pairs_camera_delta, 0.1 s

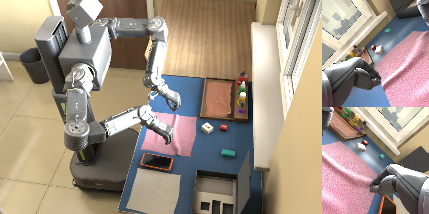R 28 146 1491, 9 69 72, 98 9 -20, 0, tips 12 35 105, 18 43 106, 3 42 106, -10 42 102, -23 44 92. L 65 10 1617, 8 69 72, -98 -9 20, 0, tips 12 -37 104, 18 -43 105, 3 -42 105, -11 -42 102, -23 -44 92. Base. Camera 1247, -5 -69 -72

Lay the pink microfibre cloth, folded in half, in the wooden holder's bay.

R: position x=+0 y=+4 z=+2 rotation rx=-0.3 ry=-0.2 rz=+0.2 thumb thumb_x=+0 thumb_y=-3 thumb_z=+1 index index_x=+0 index_y=+4 index_z=+1 middle middle_x=+0 middle_y=+6 middle_z=+1 ring ring_x=-1 ring_y=+6 ring_z=+1 little little_x=-2 little_y=+6 little_z=+1 | L: position x=+0 y=+3 z=+2 rotation rx=+0.0 ry=+0.0 rz=+0.0 thumb thumb_x=+0 thumb_y=+3 thumb_z=+0 index index_x=+0 index_y=-4 index_z=+1 middle middle_x=+0 middle_y=-5 middle_z=+1 ring ring_x=+0 ring_y=-6 ring_z=+1 little little_x=-2 little_y=-6 little_z=+1 | base forward=+0 left=+0 turn_left=+0.0
